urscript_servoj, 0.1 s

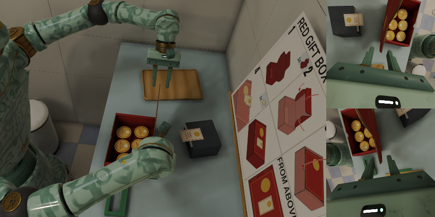R joints 122 25 -88 55 -99 113 -94, 662 -147 205, -2 42 -91, 100 2 -1, 36. L joints 127 30 -95 59 -91 107 -92, 657 170 209, 1 -42 -91, -100 -1 -1, 36. Torso joints 166. Base. Camera 661 -527 919, 2 63 -77, 99 9 9
servoj([2.1322, 0.4433, -1.5291, 0.9557, -1.7335, 1.9711, -1.6476]) # right
rq_move(172) # right
servoj([2.2080, 0.5247, -1.6663, 1.0376, -1.5848, 1.8715, -1.6018]) # left
rq_move(171) # left
set_torso([0.166])
set_base([0.000, 0.000, 0.0000])

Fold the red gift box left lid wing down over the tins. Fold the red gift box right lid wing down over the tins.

servoj([2.0905, 0.4476, -1.5131, 1.0002, -1.7334, 1.9172, -1.5961]) # right
servoj([2.1709, 0.5295, -1.6530, 1.0785, -1.5845, 1.8164, -1.5530]) # left
set_base([0.000, 0.000, 0.0002])
